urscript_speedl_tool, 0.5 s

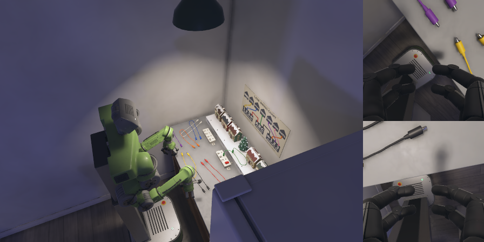R -48 1482 769, 0 100 0, 18 0 -98, 25, tips 18 -21 131, 18 20 130, -18 21 130, -18 -21 130. L -184 1482 1109, 0 100 0, 95 0 -32, 25, tips 19 21 131, 18 -21 131, -18 -21 131, -18 21 131. Base. Camera 1532, -5 71 70, 100 7 0

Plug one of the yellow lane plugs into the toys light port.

speedl(in_tool([0.000, 0.002, 0.000, 0.00, 0.00, 0.00]), a=5) # right
rq_move(205) # right
set_thumb([0.000, 0.000, 0.000]) # right
set_index([0.000, 0.000, 0.000]) # right
set_middle([0.000, 0.000, 0.000]) # right
set_ring([0.000, 0.000, 0.000]) # right
speedl(in_tool([0.020, 0.031, -0.005, 0.00, 0.00, -0.21]), a=5) # left
rq_move(212) # left
set_thumb([0.000, -0.002, -0.002]) # left
set_index([0.000, 0.006, -0.002]) # left
set_middle([0.000, 0.008, -0.002]) # left
set_ring([0.000, -0.007, -0.002]) # left
set_base([0.000, 0.001, 0.000])
